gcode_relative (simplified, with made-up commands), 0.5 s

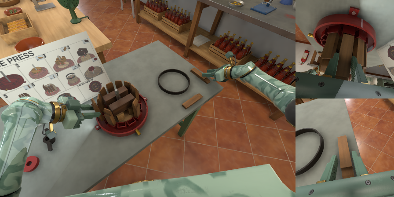R 635 -420 48, 68 38 -63, 49 -87 -1, 35. L 415 164 125, 35 -63 -70, 88 48 1, 29. Base. Camera 122 -10 591, 57 -8 -82, -13 -99 0

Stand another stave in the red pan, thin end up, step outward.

T1 G91 G1 X-0.5 Y-0.4 Z-2.8 A0.0 B0.0 C0.0 S53.8
T2 G91 G1 X3.4 Y-5.7 Z-2.0 A-0.4 B0.3 C-0.1 S19.0
